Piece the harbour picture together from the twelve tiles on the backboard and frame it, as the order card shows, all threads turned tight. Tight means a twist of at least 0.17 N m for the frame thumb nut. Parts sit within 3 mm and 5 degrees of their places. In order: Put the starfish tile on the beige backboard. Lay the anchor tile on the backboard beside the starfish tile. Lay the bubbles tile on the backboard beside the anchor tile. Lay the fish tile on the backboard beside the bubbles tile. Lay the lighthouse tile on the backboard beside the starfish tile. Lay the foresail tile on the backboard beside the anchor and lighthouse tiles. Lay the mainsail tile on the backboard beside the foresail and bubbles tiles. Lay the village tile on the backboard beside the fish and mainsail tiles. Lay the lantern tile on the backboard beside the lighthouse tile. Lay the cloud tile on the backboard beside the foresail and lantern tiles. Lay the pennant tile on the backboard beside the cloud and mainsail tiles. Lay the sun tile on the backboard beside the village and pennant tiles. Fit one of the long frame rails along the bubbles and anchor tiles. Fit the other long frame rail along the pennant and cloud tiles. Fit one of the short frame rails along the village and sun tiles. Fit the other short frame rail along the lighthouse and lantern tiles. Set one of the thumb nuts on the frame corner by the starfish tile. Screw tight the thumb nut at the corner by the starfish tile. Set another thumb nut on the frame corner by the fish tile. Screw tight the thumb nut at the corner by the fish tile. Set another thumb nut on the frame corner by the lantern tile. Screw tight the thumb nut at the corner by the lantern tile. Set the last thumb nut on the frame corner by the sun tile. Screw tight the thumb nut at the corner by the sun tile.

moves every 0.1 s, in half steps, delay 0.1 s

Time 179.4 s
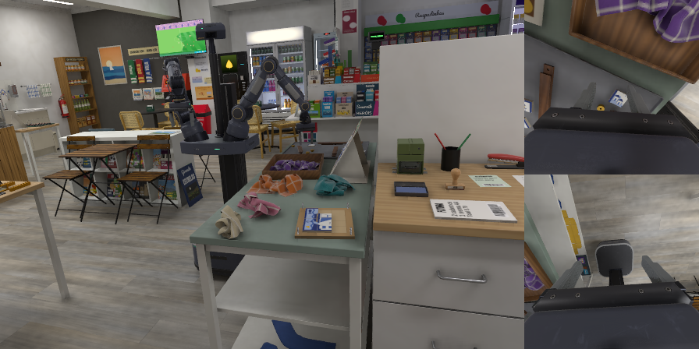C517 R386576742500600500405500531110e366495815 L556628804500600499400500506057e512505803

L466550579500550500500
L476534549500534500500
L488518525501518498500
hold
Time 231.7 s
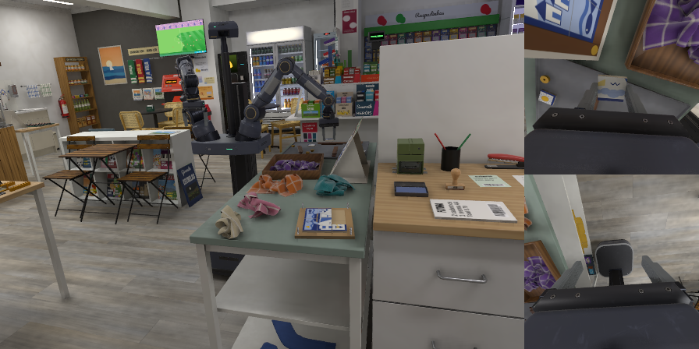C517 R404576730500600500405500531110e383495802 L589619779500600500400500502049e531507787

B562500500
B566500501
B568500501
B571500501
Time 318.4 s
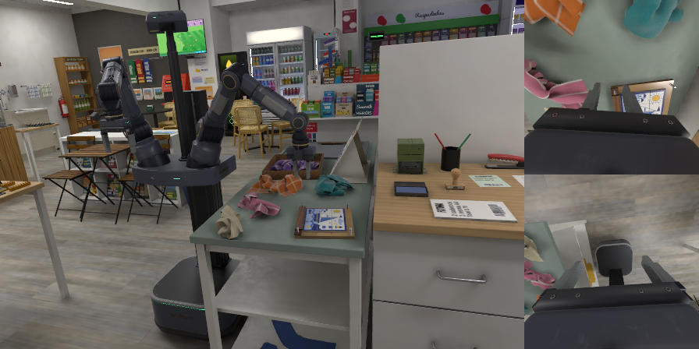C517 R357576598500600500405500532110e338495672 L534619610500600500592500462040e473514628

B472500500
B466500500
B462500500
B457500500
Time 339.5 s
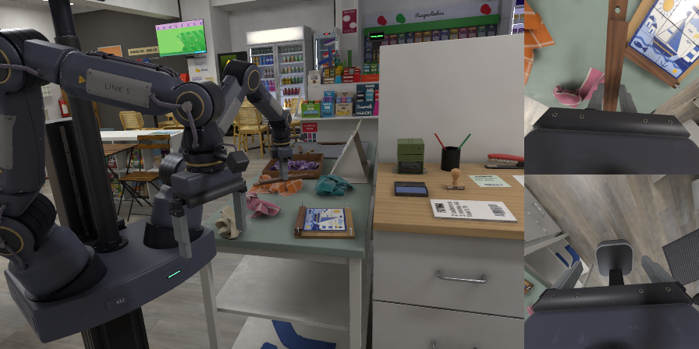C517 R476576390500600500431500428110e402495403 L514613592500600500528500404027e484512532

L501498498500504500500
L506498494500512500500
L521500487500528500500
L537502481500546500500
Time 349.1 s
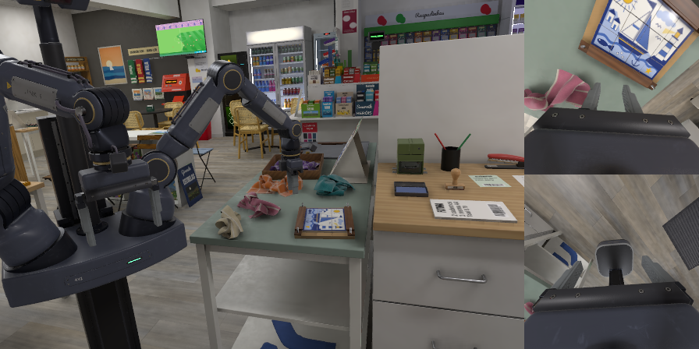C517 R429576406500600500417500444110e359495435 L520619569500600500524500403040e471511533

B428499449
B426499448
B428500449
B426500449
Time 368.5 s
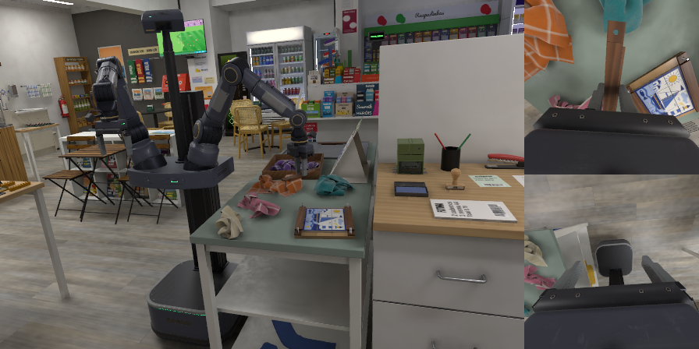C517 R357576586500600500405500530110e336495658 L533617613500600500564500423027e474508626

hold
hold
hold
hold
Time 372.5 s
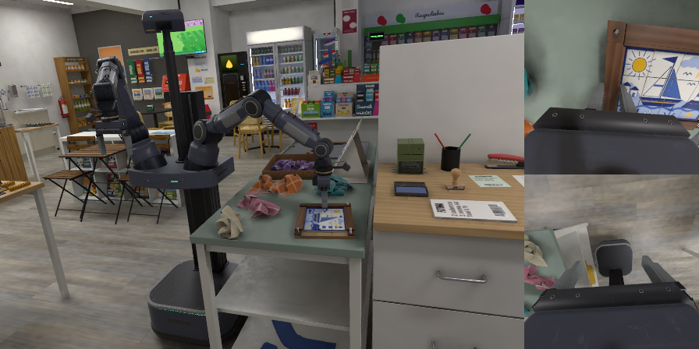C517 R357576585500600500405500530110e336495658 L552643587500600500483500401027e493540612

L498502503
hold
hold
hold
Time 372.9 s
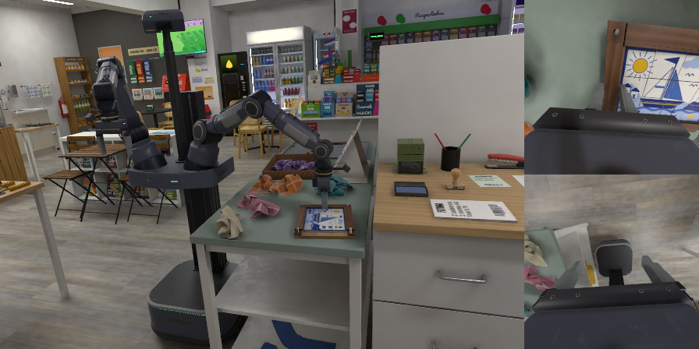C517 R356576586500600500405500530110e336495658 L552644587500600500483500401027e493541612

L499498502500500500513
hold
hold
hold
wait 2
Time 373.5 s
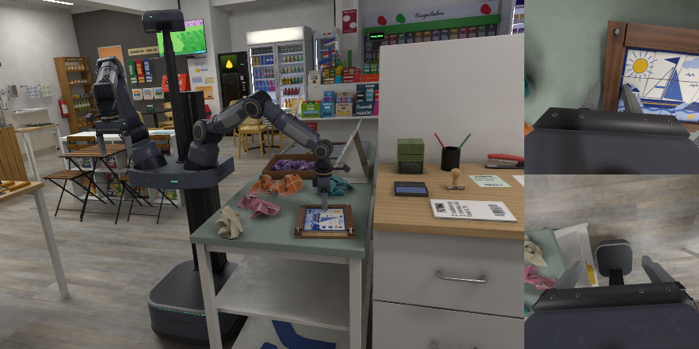C517 R357576586500600500405500530110e336495658 L553644587500600500483500401040e493541612

L498496503
L498492503
L499484502
L499474502
L500468507
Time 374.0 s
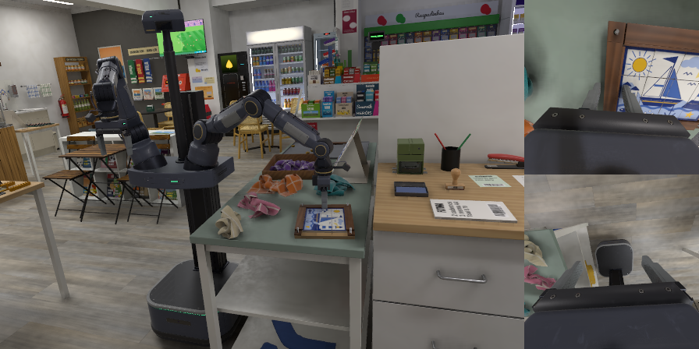C517 R357576586500600500405500530110e336495658 L552641587500600500483500401040e492539613

L500464517
L500462539
L502454569500502500500
L503448596500504500500
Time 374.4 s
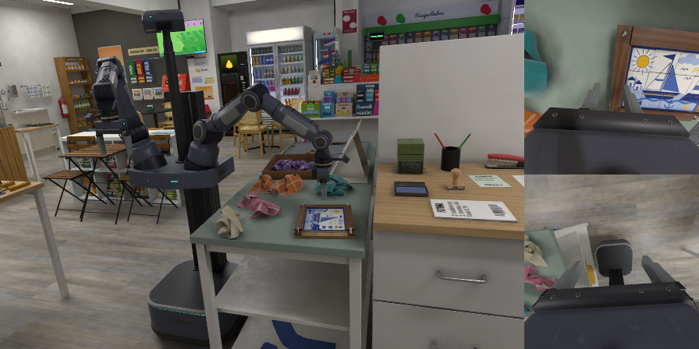C517 R356576585500600500405500530110e336495658 L553634595500600500483500401040e491531617

L505444614500504500500
L505448622500504500500
L504454623500504500500
L503464610500504500500
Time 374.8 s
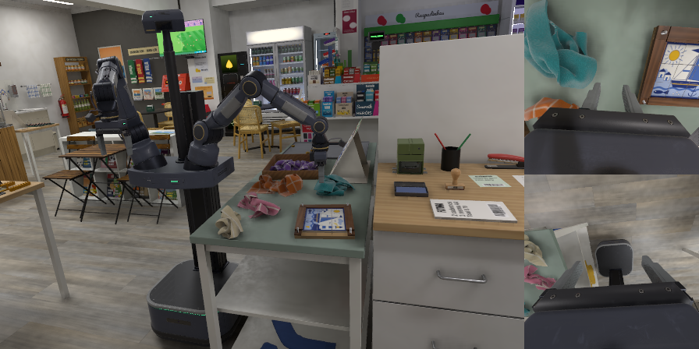C517 R356576586500600500405500530110e336495658 L554624616500600500480500402040e490522626

L503470596
L502480569502502501500
L501490542
L500496517
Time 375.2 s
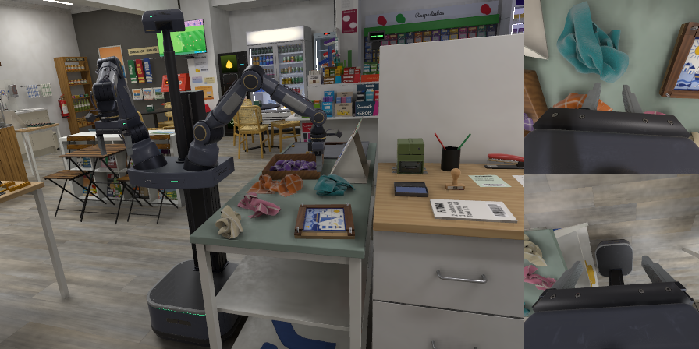C517 R356576586500600500405500530110e336495658 L555619634500600501478501402040e490516635

hold
L498498503
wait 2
B499500500
B495500500
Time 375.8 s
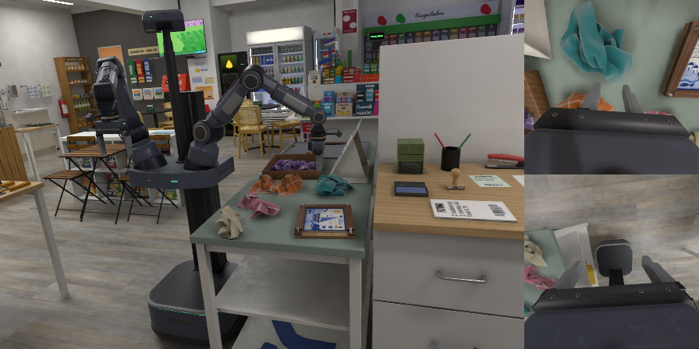C517 R356576586500600500405500530110e336495658 L555619635500600501478501402040e490516635

B489499500
B483498500
B478498500
B473498500
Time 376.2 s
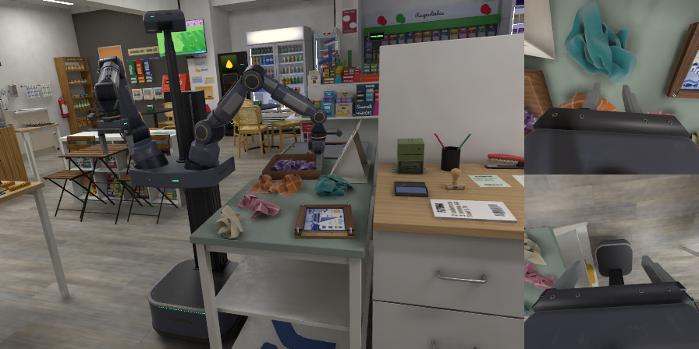C517 R357576589500600500405500530110e337495662 L556619639500600501478501402040e491516639

B467497500
B461496500
B457496499
B452496499
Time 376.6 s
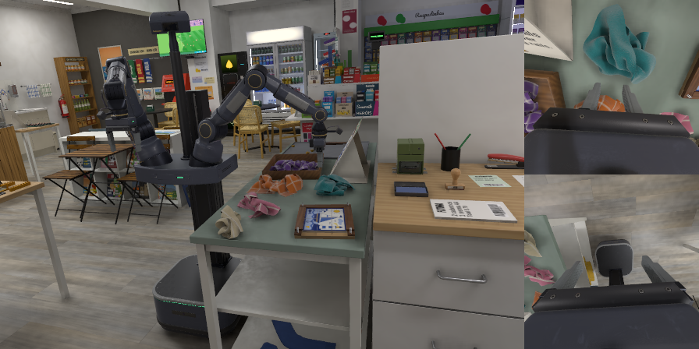C517 R361576605500600500405500530110e340495680 L559619655500600501478501402040e494516657

L501498503 B448496500
B444495500
B440494500
B436494500
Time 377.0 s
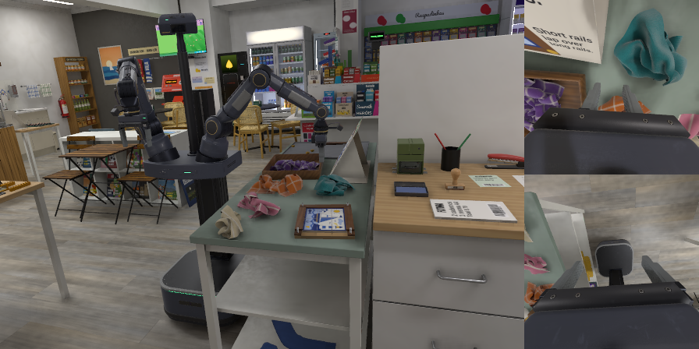C517 R366576627500600500405500530110e346495703 L564619676500600501478501402040e500516680

B434494500
B431494500
B430494500
B427494499
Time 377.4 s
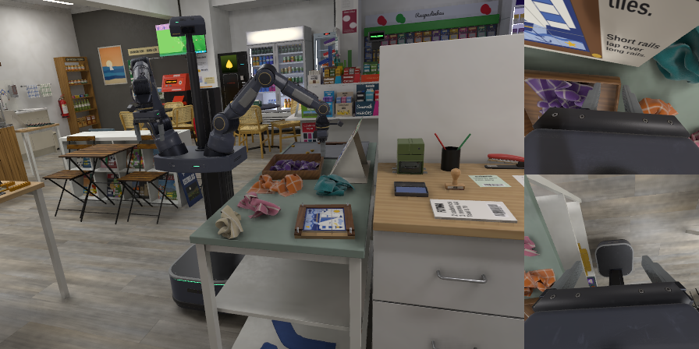C517 R372576655500600500405500530110e352495731 L570619705500600501478501402040e506516708

B424493499
B425493500
B424493500
B423493500
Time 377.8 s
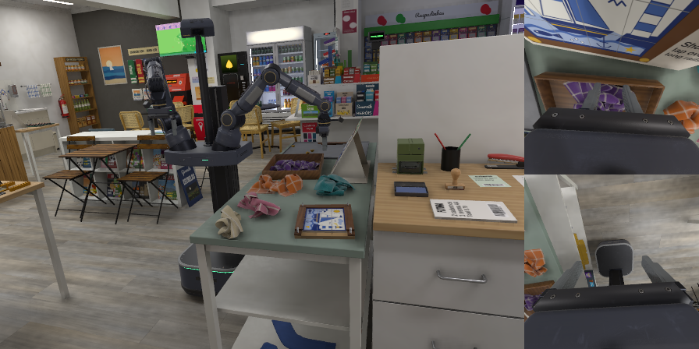C517 R379576686500600500405500531110e359495763 L577619735500600501478501402040e513516740

B424493500
B424493500
B426494499
B430494500
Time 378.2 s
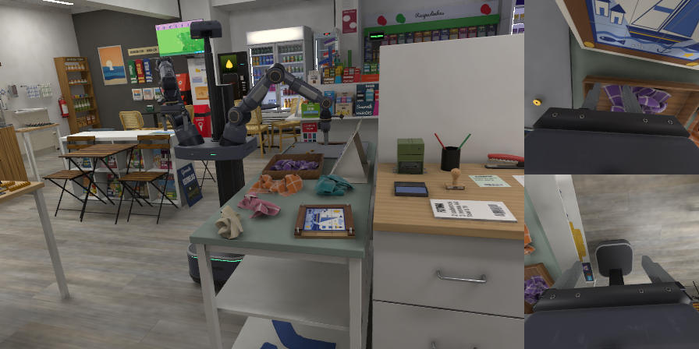C517 R385576714500600500405500531110e364495787 L583619763500600501478501402040e518516764

B430494500
B432494500
B435494499
B440494500
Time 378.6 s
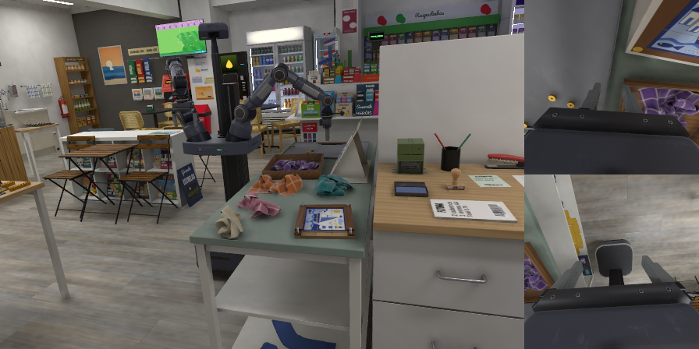C517 R391576743500600500405500531110e371495816 L590619792500600501478501403040e525516792

B442495500
B448496500
B452496500
B456496500
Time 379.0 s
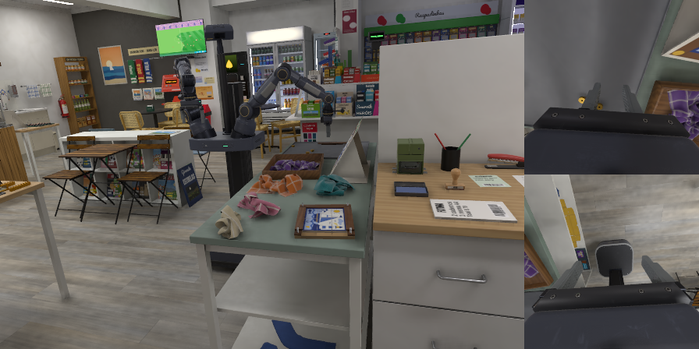C517 R397576768500600500405500531110e376495840 L595619816500600501478501402040e530516816

B461496500
B467497499
B472498500
B477498500
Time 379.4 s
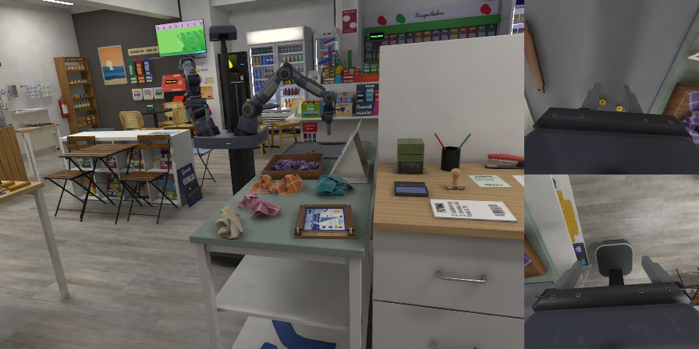C517 R400576784500600500405500531110e380495856 L599619833500600501478501403040e534516833

B482498500
B488499500
B495500500
hold
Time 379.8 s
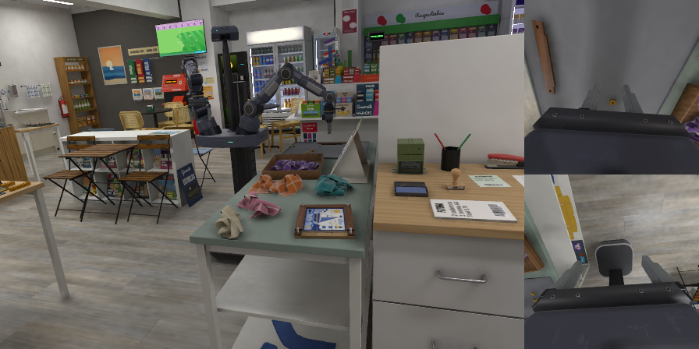C517 R402576792500600500405500531110e382495865 L601619841500600501478501403040e536516841

hold
hold
hold
hold
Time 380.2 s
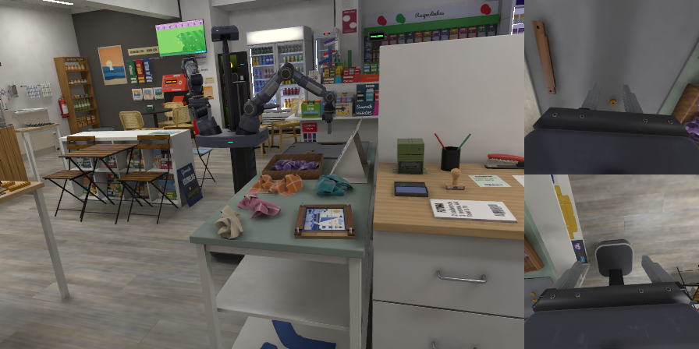C517 R402576792500600500405500531110e382495864 L601619840500600501478501403040e536516841

L498498506
L500500514
L501502534
L502506554500502500500
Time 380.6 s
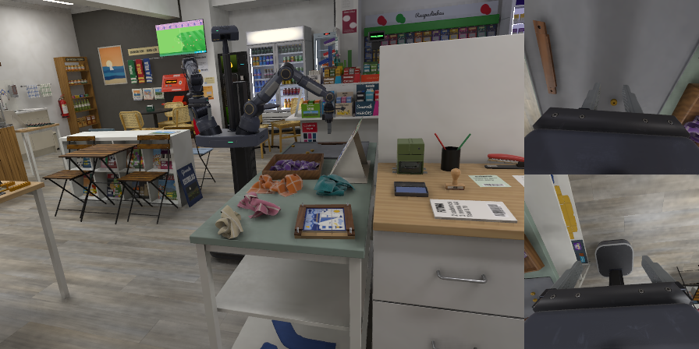C517 R402576792500600500405500531110e382495864 L601619842500600501478501403040e536516842

L502512579500504500500
L503520596
L503530606500504500500
L502538608500504500500
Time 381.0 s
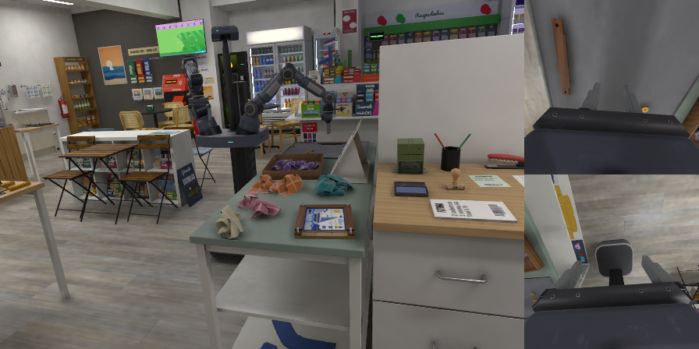C517 R402576792500600500405500531110e382495864 L602623859500600501476501403040e541518848

L503544603500504500500
L504548602498504499500
L504548587
L503540570500502500500
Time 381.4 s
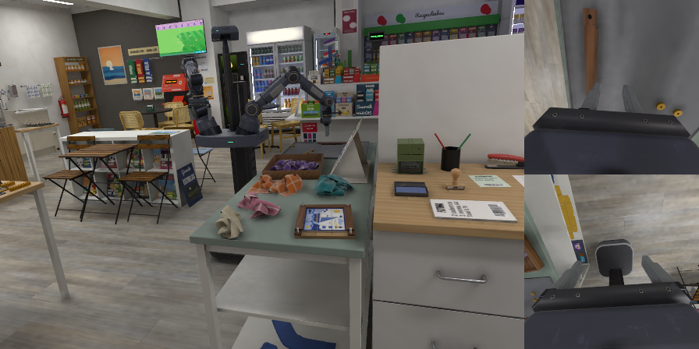C517 R402576792500600500405500531110e382495864 L603632880500600500473500404040e548525857

L501526542
L498512521
L497502508
L498500503
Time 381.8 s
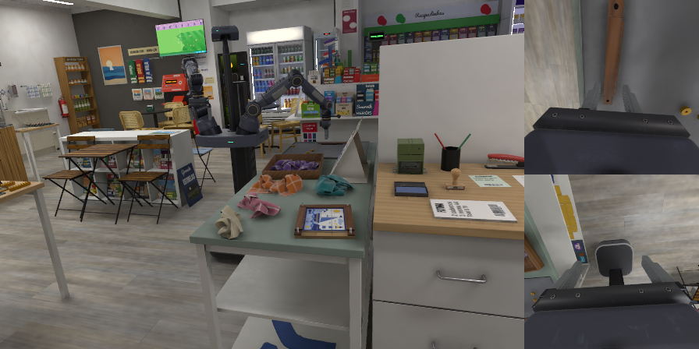C517 R402576792500600500405500531110e382495864 L603637888500600500472500404040e551528860

hold
hold
hold
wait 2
L508498498
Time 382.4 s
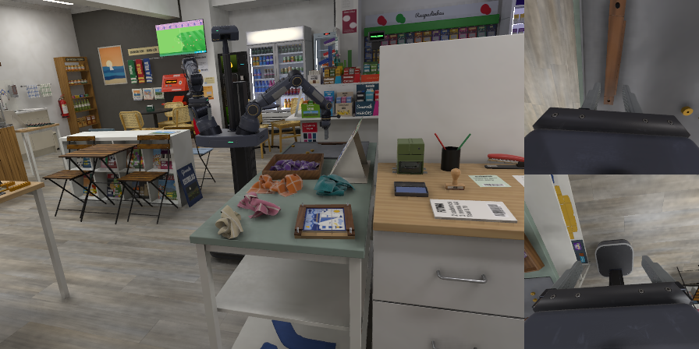C517 R402576792500600500405500531110e382495864 L603638888500600501472500404040e551528860

L518500495
L533504491
L541510489
L534520492
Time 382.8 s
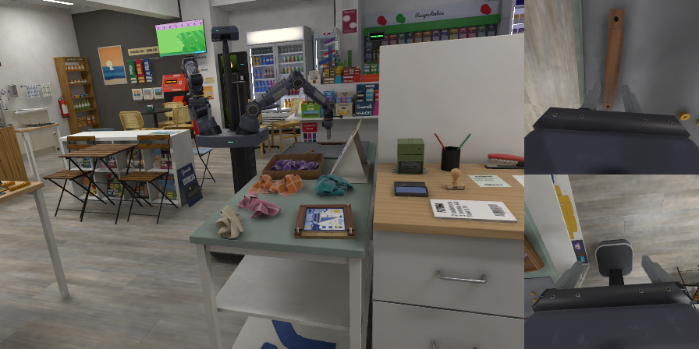C517 R402576792500600500405500531110e382495864 L610639886499600501472500404040e553533859

L518528498499502497500
L506528499
L500526500
L499516502
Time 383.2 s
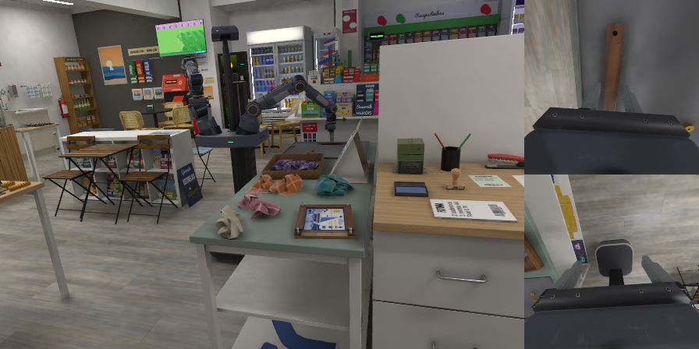C517 R402576792500600500405500531110e382495864 L612645885500600500471500404040e556538860

L499508502
hold
hold
L499498502
hold
L499498502500500500479
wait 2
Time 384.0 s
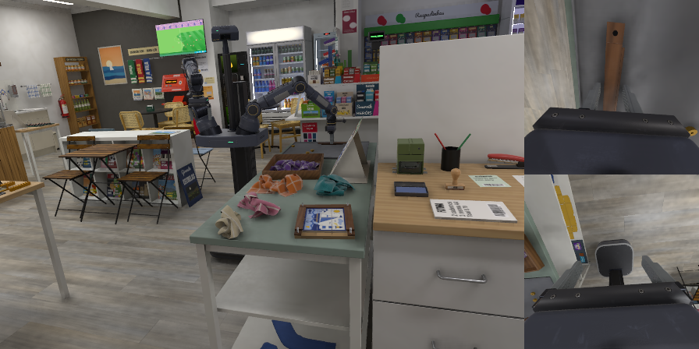C517 R402576792500600500405500531110e382495864 L612646886500600500471501404040e556539860

hold
hold
hold
hold
L499494502
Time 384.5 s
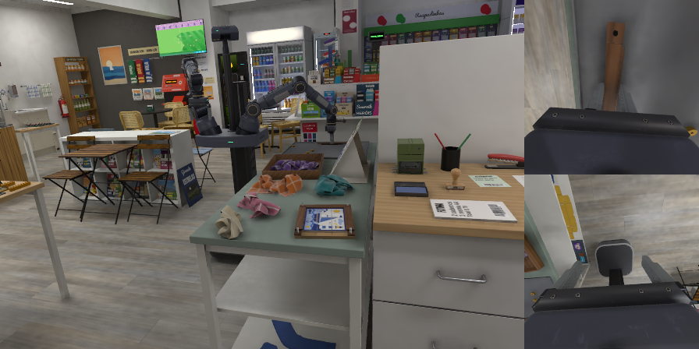C517 R402576792500600500405500531110e382495864 L612646886500600500471501404027e556539860

L499486502
L499468502
L497454501
L494450494500506500500
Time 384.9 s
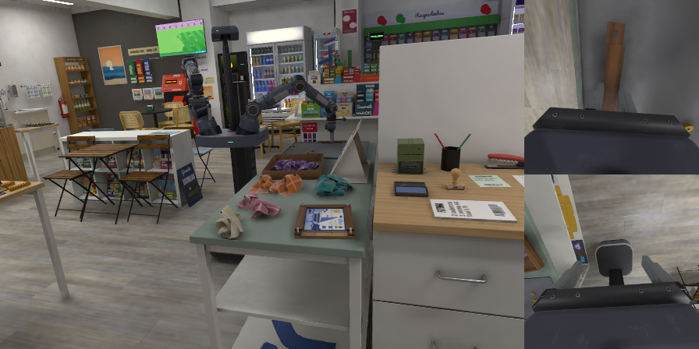C517 R402576792500600500405500531110e382495864 L613642886501600500471501404027e555537860

L493454486500516500500
L488458468499536502500
L483458450499556502500
L477458434500572500500
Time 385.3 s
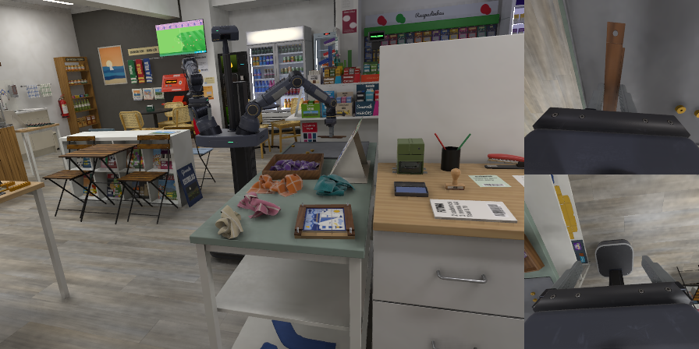C517 R402576792500600500405500531110e382495864 L611632880500600500454500411027e551530858

L474456424500582500500
L473458422500586500500
L473460419500588500500
L474464420500588500500
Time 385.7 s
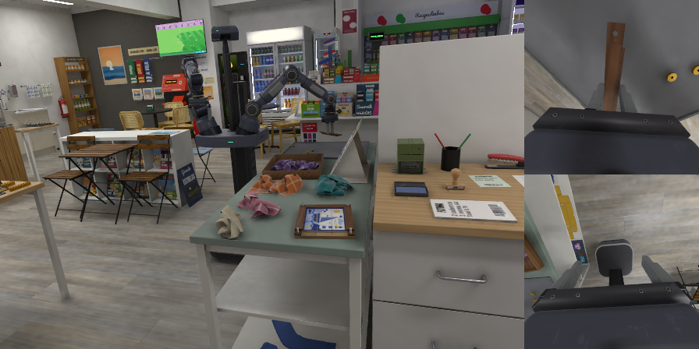C517 R402576792500600500405500531110e382495864 L606624864501600500412501453027e544520855

L475468423500584500500
L477474434500574500500
L481480446500562500500
L488490468500536500500
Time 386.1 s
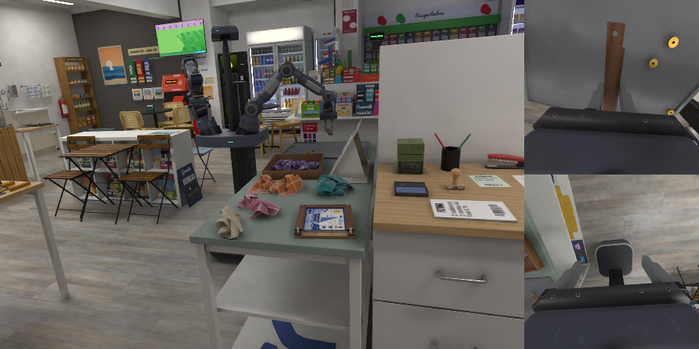C517 R402576792500600500405500531110e382495864 L601618849501600500400501510027e537513852

L492494483499518502500
L498496496499506502500
L499498502500502500500
hold
